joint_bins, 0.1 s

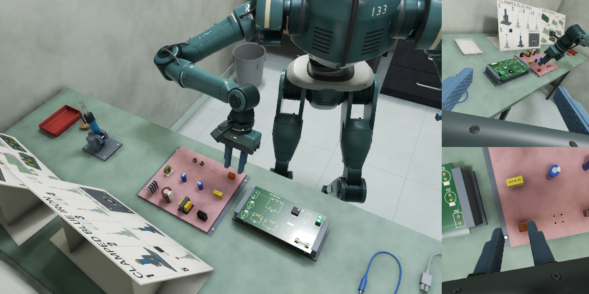R joints 56 61 -63 124 -123 93 78, 424 -268 854, 28 -11 -95, -34 -94 1, 32. L joints 18 28 20 118 -82 91 -30, 423 218 1039, 37 -90 -24, -91 -40 10, 110. Torso joints 336. Base. Camera 970 -136 1562, -64 -19 -74, -20 98 -8

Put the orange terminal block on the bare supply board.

125 130 127 128 126 125 127 74 128 128 128 128 128 128 128 255 128 128 128 128
